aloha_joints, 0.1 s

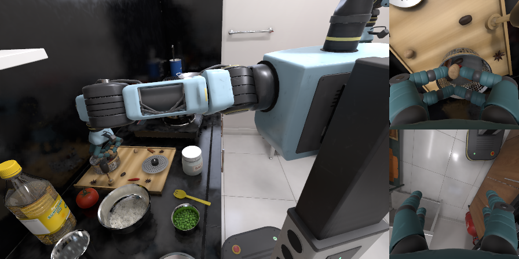R joints 24 126 -10 116 -53 91 105, 332 -401 337, 0 0 -100, 0 100 0, 112, tips 19 -66 131, 19 66 131, -19 66 131, -19 -66 131. L joints 56 93 -77 71 -80 70 111, 342 651 65, 2 -1 -100, -70 71 -2, 14, tips 19 15 108, 19 -15 109, -19 -6 108, -19 7 108. Torso joints 735. Base. Camera -300 404 535, 83 -16 -54, -22 -97 -5
[0.971, 1.631, -1.343, 1.239, -1.391, 1.214, 1.931, 0.12, 0.019, 0.015, 0.108, 0.019, -0.015, 0.109, -0.019, -0.006, 0.108, -0.019, 0.007, 0.108, 0.421, 2.197, -0.176, 2.027, -0.925, 1.580, 1.839, 1.00, 0.019, -0.066, 0.131, 0.019, 0.066, 0.131, -0.019, 0.066, 0.131, -0.019, -0.066, 0.131, 0.735, 0.000, 0.000, 0.000]

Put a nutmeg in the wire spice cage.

[0.950, 1.545, -1.349, 1.072, -1.390, 1.211, 1.949, 0.00, 0.019, 0.013, 0.107, 0.019, -0.012, 0.108, -0.019, -0.003, 0.106, -0.019, 0.005, 0.107, 0.423, 2.198, -0.178, 2.028, -0.925, 1.580, 1.838, 1.00, 0.019, -0.066, 0.131, 0.019, 0.066, 0.131, -0.019, 0.066, 0.131, -0.019, -0.066, 0.131, 0.735, 0.000, 0.000, 0.000]
